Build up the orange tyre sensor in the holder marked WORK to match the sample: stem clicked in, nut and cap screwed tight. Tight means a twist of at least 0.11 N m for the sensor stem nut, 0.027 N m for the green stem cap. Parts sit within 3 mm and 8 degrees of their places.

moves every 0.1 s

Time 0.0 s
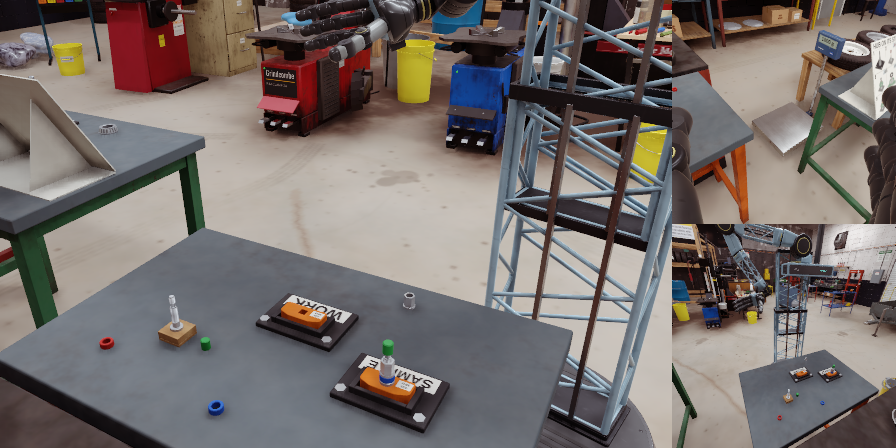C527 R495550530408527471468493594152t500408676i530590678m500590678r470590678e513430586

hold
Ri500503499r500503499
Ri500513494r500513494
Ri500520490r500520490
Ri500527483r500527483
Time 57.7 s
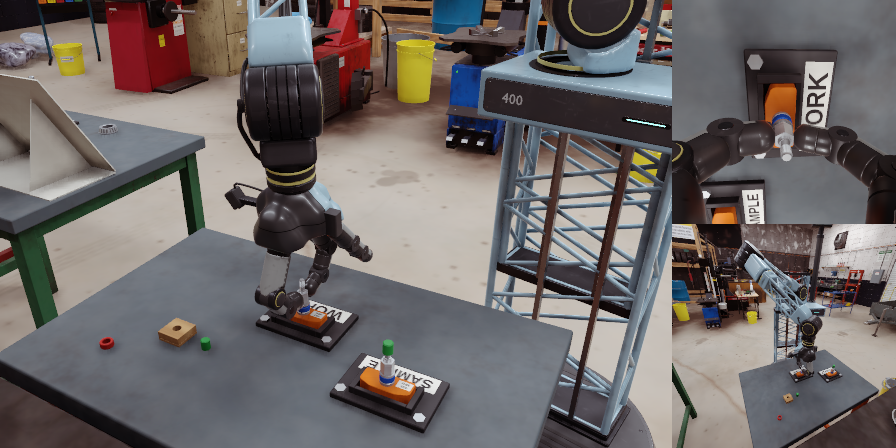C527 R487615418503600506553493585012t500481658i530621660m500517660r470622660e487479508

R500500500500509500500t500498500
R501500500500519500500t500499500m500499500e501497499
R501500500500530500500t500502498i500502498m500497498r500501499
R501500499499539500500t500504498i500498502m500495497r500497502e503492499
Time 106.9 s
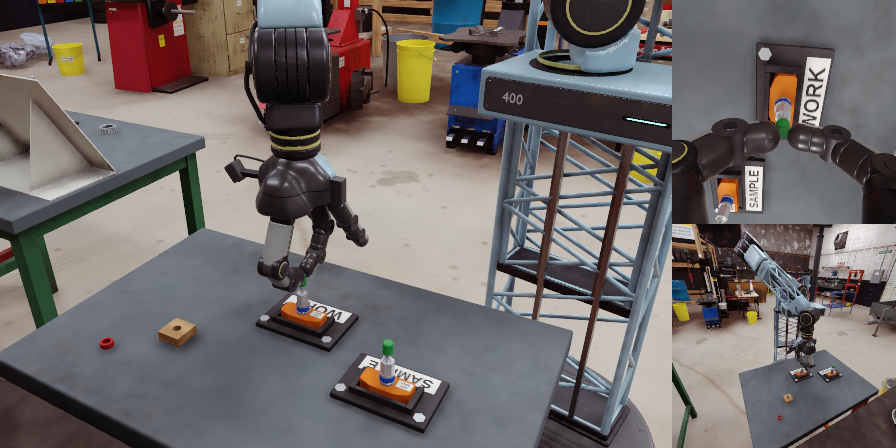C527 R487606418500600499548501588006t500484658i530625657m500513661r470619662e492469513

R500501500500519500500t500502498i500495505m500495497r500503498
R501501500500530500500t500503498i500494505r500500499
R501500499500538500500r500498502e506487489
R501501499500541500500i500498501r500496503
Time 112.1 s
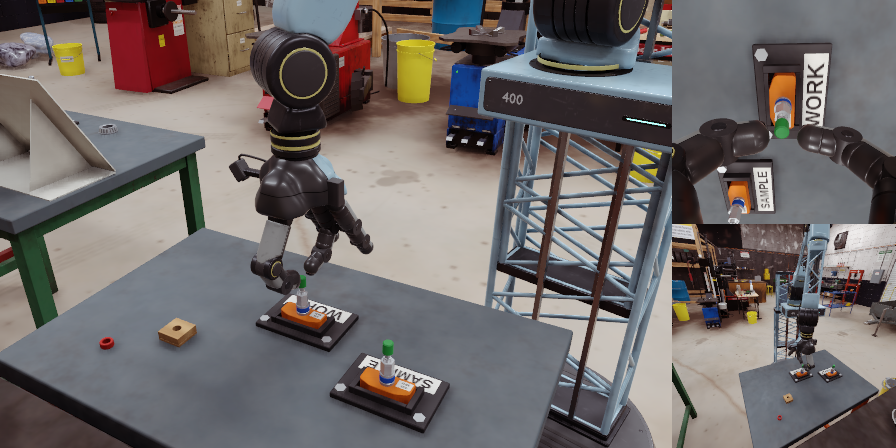C527 R487607419500600499554501584022t500476658i530618663m500521660r470614666e539436444

Ri500508493r500505496
R500494500r500506495
R500485500i500503498r500506495
R502471501501496501500r500505496e518482511
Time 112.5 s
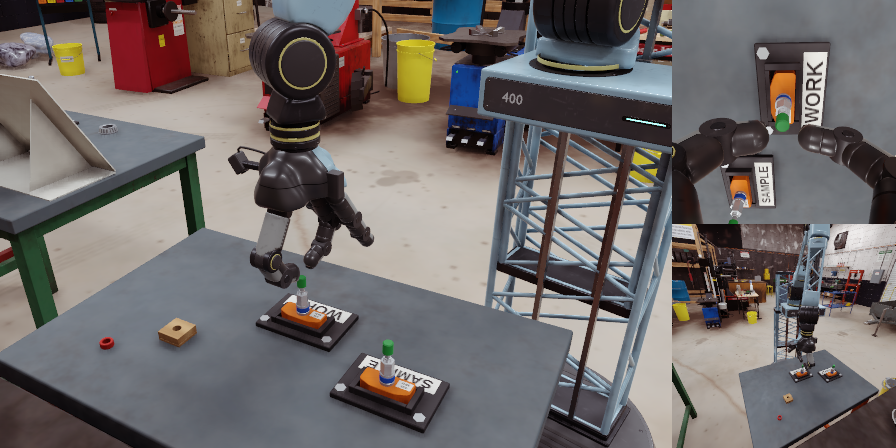C527 R487604419500600499554501584022t500476658i530624657m500521660r470617664e540434445

R505459503502490503500r500505496
R510454507503479506500r500505496
R517458510504465510500r500505495
R521465513503456514500
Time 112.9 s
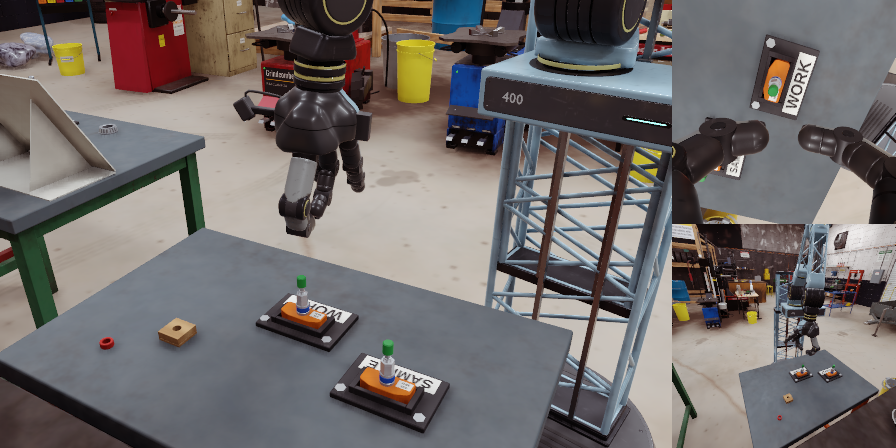C527 R491585422489599500519502598022t500476658i530625657m500521660r470621660e555422453

R522472515501452515500r500504496
R521479514499456514500r500503497
R517486512498464511500r500503497
R513492509497472508500
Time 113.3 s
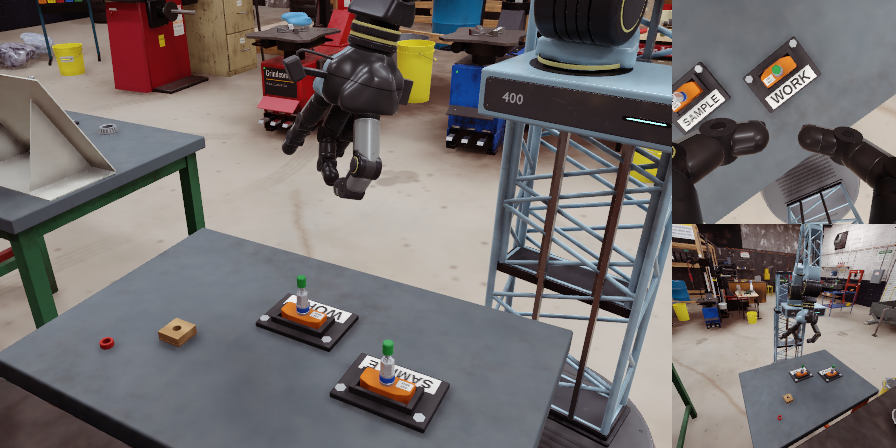C527 R499577426474596487461501592022t500476658i530625657m500521660r470619662e568412468

R508497507497480506500r500503497
R505500505498488504500r500503497
R503501501499494501500r500506494
Rr500507494
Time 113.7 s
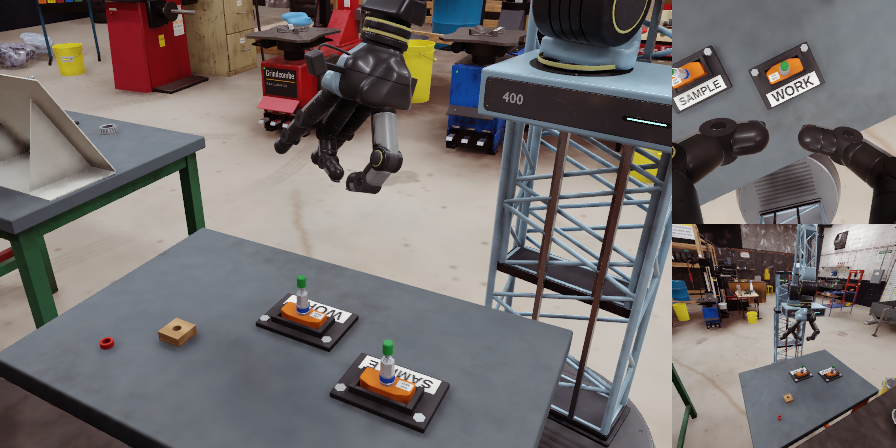C527 R501576428472594480446501584022t500476658i530625657m500521660r470618663e568411476

hold
Rr500505496
Rr500503497
Rr500501499
